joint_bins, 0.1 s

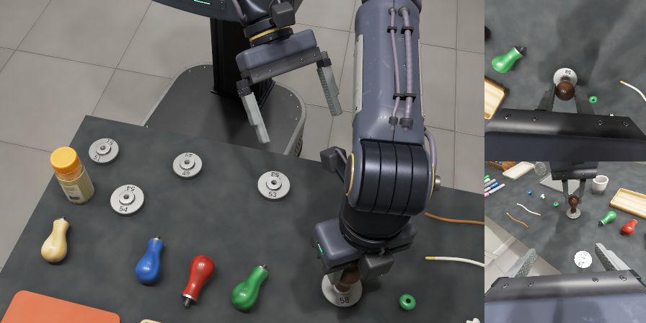R joints -69 71 -20 76 -7 2 19, 448 362 125, 50 58 -64, 76 -65 -1, 110. L joints 33 65 31 30 -47 83 -155, 616 499 71, 0 0 -100, -67 75 0, 34. Torso joints 524. Camera 923 481 721, -52 -23 -82, -41 91 0

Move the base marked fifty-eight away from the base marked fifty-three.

128 128 128 128 128 128 128 255 127 128 127 129 127 128 129 111 128
